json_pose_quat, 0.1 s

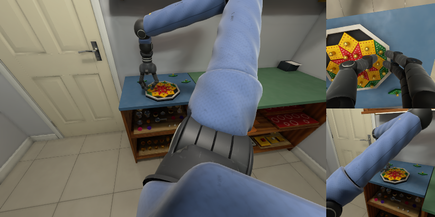R 515 -721 847, 1 0 -100, 91 41 1, 16, tips 0 -20 177, 15 20 179, -15 16 178. Base. Head -64 39. Camera 90 -84 1270, 34 -69 -63, -90 -44 0
{"arm": {"position": [0.515, -0.721, 0.847], "rotation": [0.002, 0.543, 0.840, 0.003], "gripper": 0.016, "thumb": [0.000, -0.020, 0.177], "index": [0.015, 0.020, 0.179], "middle": [-0.015, 0.016, 0.178]}, "base": [0.000, 0.000, 0.000], "head": [-1.112, 0.680]}

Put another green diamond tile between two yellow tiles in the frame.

{"arm": {"position": [0.537, -0.741, 0.851], "rotation": [0.001, 0.561, 0.828, 0.003], "gripper": 0.019, "thumb": [0.000, -0.021, 0.177], "middle": [-0.015, 0.019, 0.178]}}
